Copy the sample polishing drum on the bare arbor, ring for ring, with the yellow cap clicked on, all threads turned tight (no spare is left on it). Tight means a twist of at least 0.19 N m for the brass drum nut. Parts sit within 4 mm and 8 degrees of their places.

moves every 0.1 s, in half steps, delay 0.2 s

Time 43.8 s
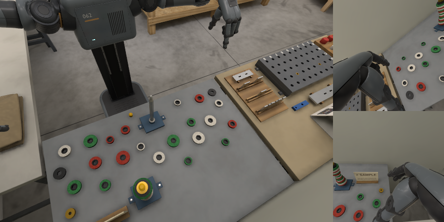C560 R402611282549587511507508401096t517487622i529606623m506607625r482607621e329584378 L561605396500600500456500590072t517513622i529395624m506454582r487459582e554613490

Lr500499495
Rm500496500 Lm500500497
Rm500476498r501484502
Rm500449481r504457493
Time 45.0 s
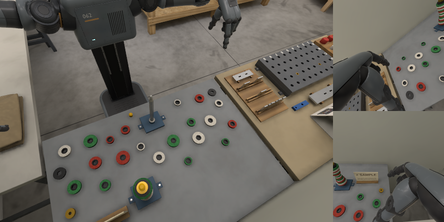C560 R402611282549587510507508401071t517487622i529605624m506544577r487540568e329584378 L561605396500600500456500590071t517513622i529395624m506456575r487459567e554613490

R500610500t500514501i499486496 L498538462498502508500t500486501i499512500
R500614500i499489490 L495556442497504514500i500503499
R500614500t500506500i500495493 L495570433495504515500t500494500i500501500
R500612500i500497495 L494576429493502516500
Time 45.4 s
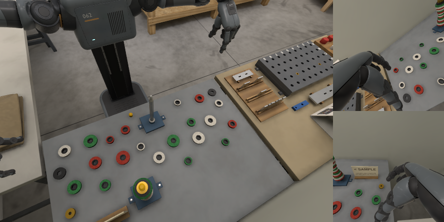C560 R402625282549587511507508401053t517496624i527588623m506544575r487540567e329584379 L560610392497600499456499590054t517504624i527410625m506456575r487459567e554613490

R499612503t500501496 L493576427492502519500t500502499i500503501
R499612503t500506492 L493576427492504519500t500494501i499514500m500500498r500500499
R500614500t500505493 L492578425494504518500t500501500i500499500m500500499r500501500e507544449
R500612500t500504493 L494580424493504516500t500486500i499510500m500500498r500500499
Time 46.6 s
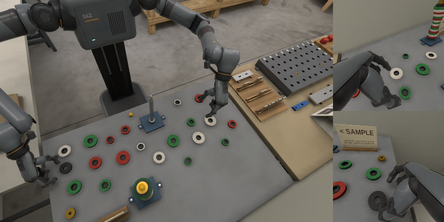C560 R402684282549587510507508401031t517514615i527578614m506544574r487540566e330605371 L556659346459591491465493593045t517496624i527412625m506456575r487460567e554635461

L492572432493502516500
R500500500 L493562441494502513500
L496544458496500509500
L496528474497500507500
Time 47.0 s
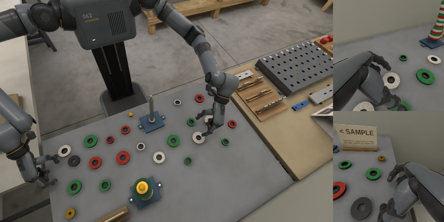C560 R402684282549587510507508401036t517510613i527582615m506544575r487540567e330605371 L554677329447584489468492594046t517496624i527412625m506456575r487460567e548642446

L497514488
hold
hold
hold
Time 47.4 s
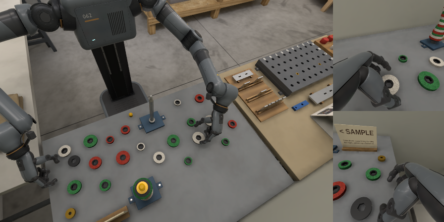C560 R402684282549587510507508401037t517510613i527582615m506544575r487540567e330605371 L553682324444582488469493595046t517496624i527412625m506456575r487460567e544644439

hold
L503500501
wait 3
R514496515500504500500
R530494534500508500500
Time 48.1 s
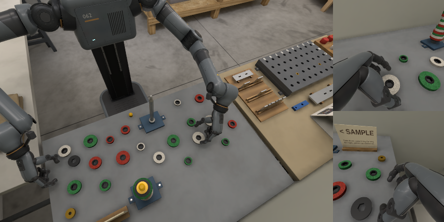C560 R402684282549587510507508401037t517510613i527582615m506544575r487540567e330605371 L554682325444582488468493595046t517496624i527412625m506456575r487460567e544644439

R543498551500512500500
R547502555500516500500
R541504545500512500500
R526502528499508498500
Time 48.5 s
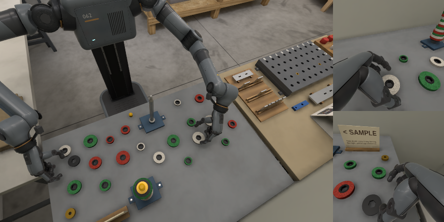C560 R406683287549587508503508400037t517510613i527582615m506544575r487540567e328605373 L554682324444582488468493595046t517496624i527412625m506456575r487460567e544644439

R512502512
hold
R500500500
hold
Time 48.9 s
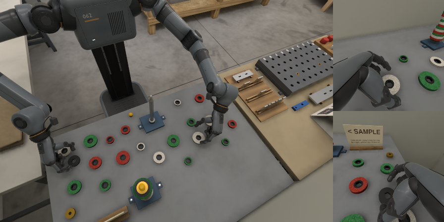C560 R413684295550587504494507400037t517510613i527582615m506544575r487540567e327608374 L554682324444582488468493595046t517496624i527412625m506456575r487460567e544644439

R500502500
R500510500
R501520497
R501528497
R501532497
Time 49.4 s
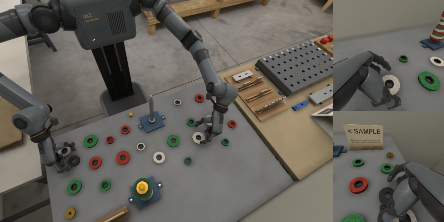C560 R413685295550587504495507400037t517510613i527582615m506544575r487540567e327609374 L554682325444582488468493595046t517496624i527412625m506456575r487460567e544644439

R499526498
R500514500
R500506500
R498506501503500501500
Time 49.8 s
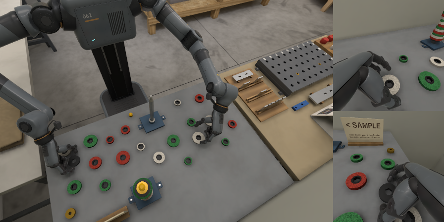C560 R413691294550587504495508400037t517510613i527582615m506544575r487540567e328614373 L554682324444582488468493595046t517496624i527412625m506456575r487460567e544644439

hold
Ri500501501
Rt500504496i500498496
Rt500509494i500492494
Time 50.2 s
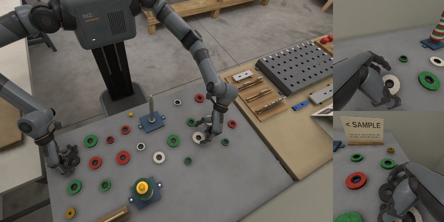C560 R413691294550586504495508400036t517510613i527582614m506544575r487540567e328614373 L554682325444582488468493595046t517496624i527412625m506456575r487460567e544644439

Rt500512495i499488495
Rt500503500i500499500
Rt500501500i500499500m500500498r500500498
R501498502t501502500m500500497r500500497
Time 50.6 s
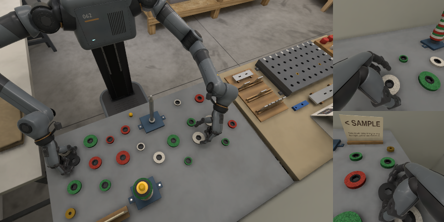C560 R413692294550587505495508400026t517517608i527575610m506544575r487540567e328614373 L554683324444582488468493595046t517496624i527412625m506456575r487460567e544644439

Ri500497499
Rt501503498i500496497m500500497r500500497
R500502500t500505498i500495498m500500497r500500497
R500504500m500500497r500500497
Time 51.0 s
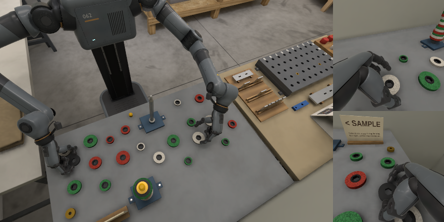C560 R413692294550587505495508400026t518517609i527576610m506544572r487540564e328614373 L554682324444582488468493595046t517496624i527412625m506456575r487460567e544644439

Rm500500497r500500497
Rm500500497
Rm500500497r500501498
hold
Rm500501498r500501498
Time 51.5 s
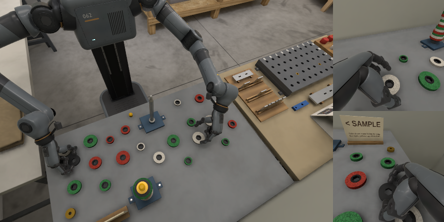C560 R413692294550587504495508400025t517517608i527575609m506544567r487540560e328614373 L554682325444582488468493595046t517496624i527412625m506456575r487460567e544644439

hold
R500502500
R500498500m500500499r500501499
R500494500
R500488500
R500480500
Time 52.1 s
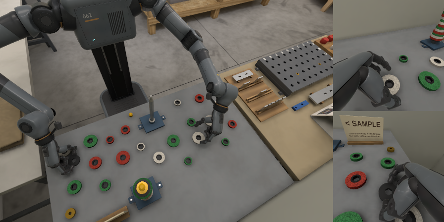C560 R413692294550587505495508400025t517518608i527575609m506545565r487541558e328614373 L554682325444582488468493595046t517496624i527412625m506456575r487460567e544644439

R501476502
R507476503500498500500
R522470510500488500500
R541462517500480500500
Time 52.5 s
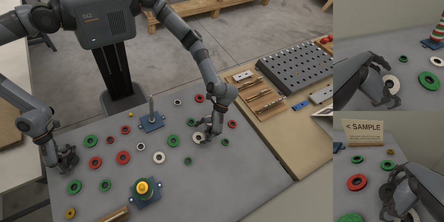C560 R413688294550587505495508400025t517518608i527575609m506545564r487542557e328611373 L554682324444582488468493595046t517496624i527412625m506456575r487460567e544644439

R559452525500472500500
R572448531500466500500
R578444532500462500500
R579446534500460500500
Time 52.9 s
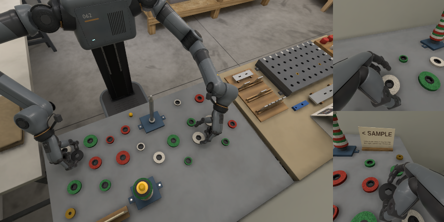C560 R421680298549587511508508401025t517518608i527575609m506545564r487542557e329608372 L554682324444582488468493595046t517496624i527412625m506456575r487460567e544644439

R579446534500462500500
R579446534500462500500
R579444534500462500500
R579444534500462500500
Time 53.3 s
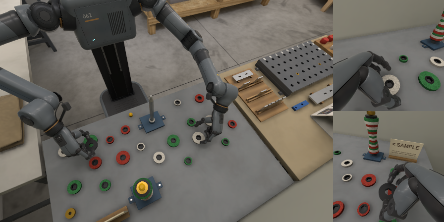C560 R438669306544587524536508407025t517518607i527575609m506545564r487542557e334606366 L554682324444582488468493595046t517496624i527412625m506456575r487460567e544644439

R579446534500462500500
R578446532500462500500e556510457
R579446534500462500500e559504458
R579446534500462500500
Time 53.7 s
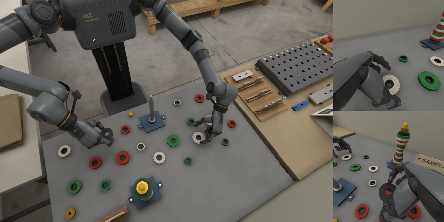C560 R455657314535587536561508421025t517518607i527575609m506545564r487542557e342609358 L554682324444582488468493595046t517496624i527412625m506456575r487460567e544644439

R579446534500462500500
R581442533500462500500 L502496499
R580446536500464500500
R580446536500464500500
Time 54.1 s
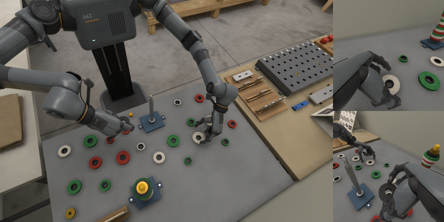C560 R470647321524587543579508439025t517518607i527575609m506545564r487542557e357610349 L554683324444582488468493595046t517496624i527412625m506456575r487460567e544644439

R580446536499462498500
R575450534499464498500
R546468522500480500500
R516488507500494500500
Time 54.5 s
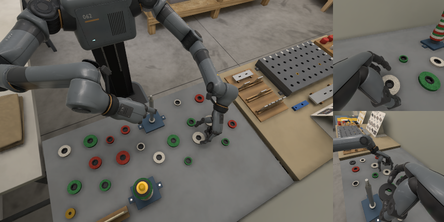C560 R489633330510587549594508467025t517518607i527575609m506545564r487542557e377610343 L554682324444582488468493595046t517496624i527412625m506456575r487460567e544644439

hold
hold
Rt502504500i500495499
hold
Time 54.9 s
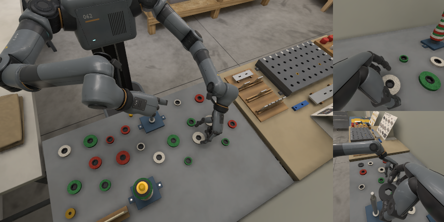C560 R495629333504587549597508477025t517518607i527575609m506545564r487542557e386609342 L554682325444582488468493595046t517496624i527412625m506456575r487460567e544644439

R500500504
R498500513502502499500
R499502526501506497500e482498501
R501504541501510497500e473496502
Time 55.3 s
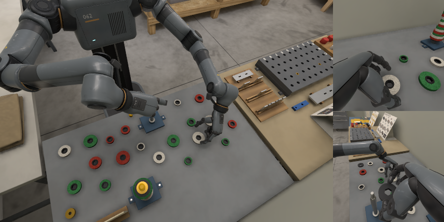C560 R495629333505587549597508476025t518518608i526574609m506545564r487542557e385609342 L554682324444582488468493595046t517496624i527412625m506456575r487460567e544644439

R501508544501510497500
R501514537501508497500
R501520521
R501528509
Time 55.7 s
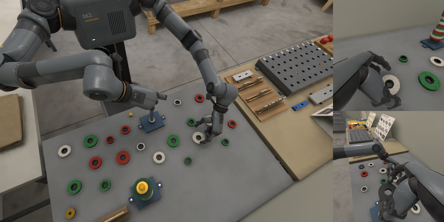C560 R495631340509586550595507471025t518518608i526574609m506545564r487542557e380609342 L554683324444582488469493595046t517496624i527412625m506456575r487460567e544644439

R501530502
R500532500
R498534501
R498538501
